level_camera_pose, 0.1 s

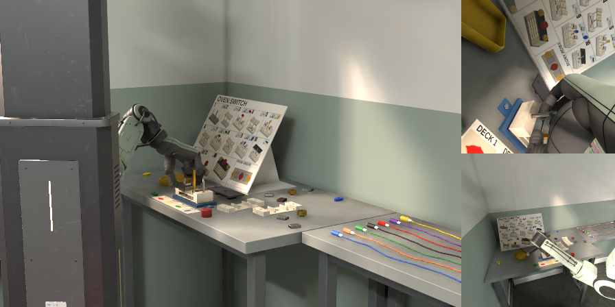R -126 511 2130, 25 90 -36, 85 -3 53, 11, tips 22 34 129, 23 76 131, 8 52 82, -14 50 73. Base. Camera 545, 0 19 98, 100 0 0
R468628782525590464585497553011t500500500i500500500m500500500r500500500 B500500500

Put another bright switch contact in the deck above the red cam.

R469628782525590464585497553000t500501499i501494498m500501498r500500498
